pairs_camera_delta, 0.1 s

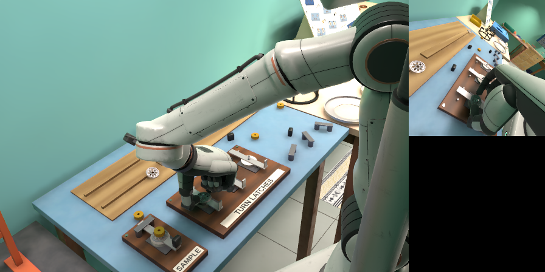R 0 151 1016, 4 82 57, 66 -45 60, 16, tips 24 40 155, 25 91 156, 9 63 92, -14 60 83, -31 58 74. Base. Camera 736, -4 -82 -57

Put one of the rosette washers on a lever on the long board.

position x=-2 y=-7 z=-3 rotation rx=+0.3 ry=-0.1 rz=+0.1 grip=+3 thumb thumb_x=+0 thumb_y=-2 thumb_z=+0 index index_x=+0 index_y=+3 index_z=+0 middle middle_x=+0 middle_y=+0 middle_z=+2 ring ring_x=+0 ring_y=-1 ring_z=+2 little little_x=+1 little_y=-1 little_z=+1
